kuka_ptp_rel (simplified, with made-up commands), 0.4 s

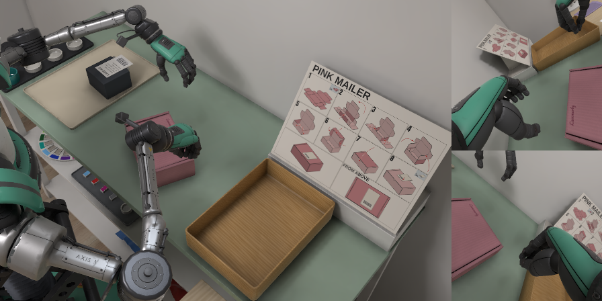R joints 71 43 -72 122 42 -72 53, 477 -36 996, 11 6 -99, 90 41 12, 0, tips 15 42 124, 21 51 126, 4 50 125, -12 51 122, -27 54 110. L joints 56 54 -40 88 94 -67 -36, 569 227 1015, 8 -13 -99, -56 81 -16, 60, tips 15 -9 125, 21 -84 125, 4 -84 125, -13 -85 122, -27 -87 109. Torso joints 293. Base. Camera 217 -836 1947, 29 59 -75, 90 -44 0

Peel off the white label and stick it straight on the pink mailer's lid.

R: PTP_REL {A1 -0.73, A2 2.16, A3 0.56, A4 -0.79, A5 1.29, A6 2.70, A7 -1.60}
R: SET_thumb({thumb_x -1.3, thumb_y -5.8, thumb_z 1.4})
R: SET_index({index_x 1.0, index_y 2.7, index_z 0.9})
R: SET_middle({middle_x -0.7, middle_y 1.0, middle_z -0.4})
L: PTP_REL {A1 1.96, A2 -2.48, A3 -1.55, A4 -1.35, A5 -2.26, A6 -0.63, A7 1.41}
L: GRIP(59.8)
SET_base({forward 0.5, left -0.8, turn_left -0.42})
